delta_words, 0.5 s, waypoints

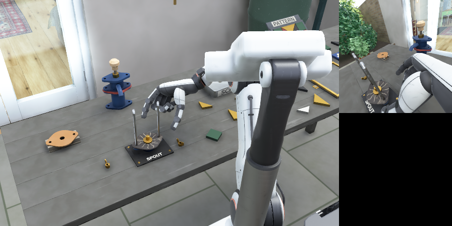R -42 858 1044, -38 67 -63, -86 -1 51, 73, tips 21 2 176, 22 130 178, 9 62 105, -14 57 94, -31 56 84. Base. Camera 944, 0 62 78, 100 0 0

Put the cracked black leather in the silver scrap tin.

R left 26 down 26 near 46 tipaway 0 open 1t500500500i500500500m500500500r500500500l500500500 B500500500
